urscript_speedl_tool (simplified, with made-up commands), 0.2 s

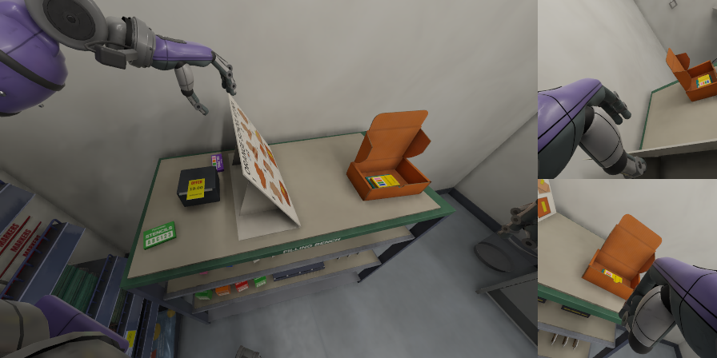R 436 304 153, 0 98 21, 0 -21 98, 0, tips 21 44 80, 17 48 125, 6 43 75, -10 40 66. L -115 162 404, 26 93 25, -74 36 -57, 60, tips 15 -9 124, 21 -84 126, 4 -84 125, -13 -85 121. Base. Head 20 46. Camera 1392, 0 72 69, 100 0 0

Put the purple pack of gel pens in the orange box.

right: speedl(in_tool([0.000, 0.000, 0.000, 0.00, 0.00, 0.00]), a=5)
right: rq_move(255)
right: set_thumb([0.000, 0.000, 0.000])
right: set_index([0.000, 0.000, 0.000])
right: set_middle([0.000, 0.000, 0.000])
right: set_ring([0.000, 0.000, 0.000])
left: speedl(in_tool([-0.242, 0.107, 0.092, -0.38, -0.42, 0.69]), a=5)
left: rq_move(95)
left: set_thumb([0.000, 0.000, 0.000])
left: set_index([0.000, 0.000, 0.000])
left: set_middle([0.000, 0.000, 0.000])
left: set_ring([0.000, 0.000, 0.000])
set_base([0.000, 0.000, 0.00])
set_head([0.00, 0.00])
